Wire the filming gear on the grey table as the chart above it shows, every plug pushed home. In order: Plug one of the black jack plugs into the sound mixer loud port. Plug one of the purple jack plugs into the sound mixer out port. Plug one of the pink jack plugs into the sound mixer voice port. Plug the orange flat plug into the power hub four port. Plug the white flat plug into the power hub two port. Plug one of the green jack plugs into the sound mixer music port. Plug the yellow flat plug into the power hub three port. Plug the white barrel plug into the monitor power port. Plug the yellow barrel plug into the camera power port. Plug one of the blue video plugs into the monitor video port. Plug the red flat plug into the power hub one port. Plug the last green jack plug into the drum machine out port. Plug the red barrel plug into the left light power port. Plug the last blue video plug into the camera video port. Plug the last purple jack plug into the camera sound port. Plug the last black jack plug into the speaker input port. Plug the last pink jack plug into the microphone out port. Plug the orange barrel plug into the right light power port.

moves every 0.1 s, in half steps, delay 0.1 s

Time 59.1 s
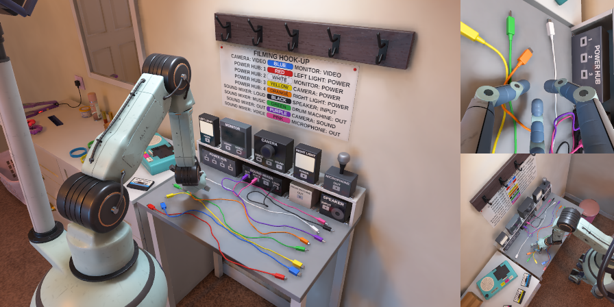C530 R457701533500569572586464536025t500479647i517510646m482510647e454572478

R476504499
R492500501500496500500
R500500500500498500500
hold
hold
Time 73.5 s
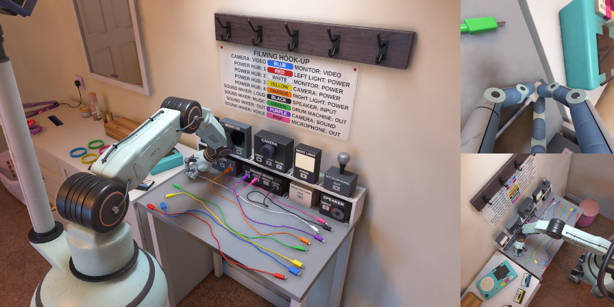C530 R446711571437570533509464593006t500488646i505503643m489511647e458608492

R502500501t500512494i495497497m516484489
R500496500i497498498
R500490500t500510495i499499500m513485491
R498480499t500509496i501501502m510486493
R498470496i501501501
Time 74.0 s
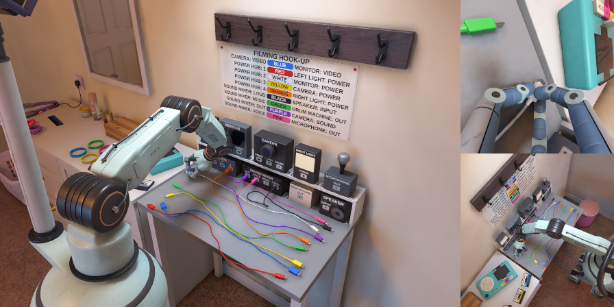C530 R446709571438571533509464593005t500488646i503502641m489511647e458607492

R498468496m510485492
R498472499
R498484499i499499499
Rt500507497i502501501m506488495
hold
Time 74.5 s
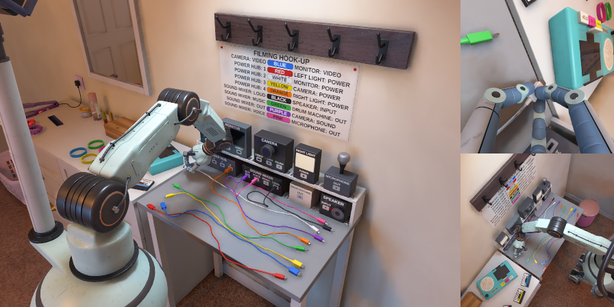C530 R446703571438571533509464593006t500487647i504502642m489511647e457601491

hold
hold
R501498498500510500500
R505496496500520503500
R506494495500528503500
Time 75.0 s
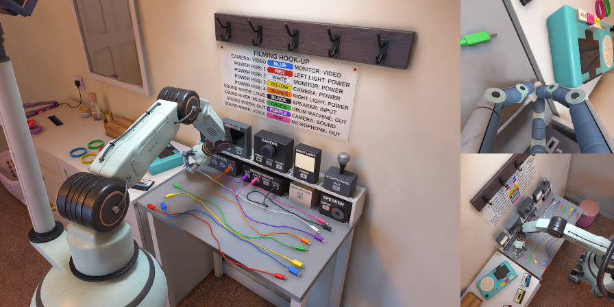C530 R446702571439570537514464592008t500487647i506503643m488510647e457599491

R508494496500534500500
R508494496500536500500
R508494496500536500500
R508494496502536501500
R508496496502534501500
